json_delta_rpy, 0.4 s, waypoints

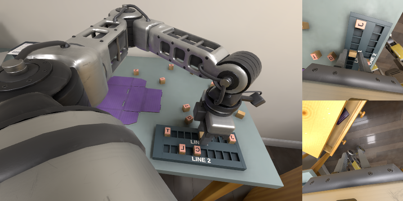R 270 -370 113, 0 0 -100, -68 -74 0, 34. L 328 146 34, 0 1 -100, -68 -73 0, 34. Base. Head 54 46. Camera 87 65 384, 41 57 -72, 81 -58 0

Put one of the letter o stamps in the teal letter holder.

{"right": {"position": {"x": 0.2, "y": 0.4, "z": -0.1}, "rotation": {"roll": 0.1, "pitch": -0.2, "yaw": -0.1}}, "left": {"position": {"x": 0.7, "y": 0.1, "z": 10.6}}, "head": {"pan": -0.7, "tilt": 0.1}}
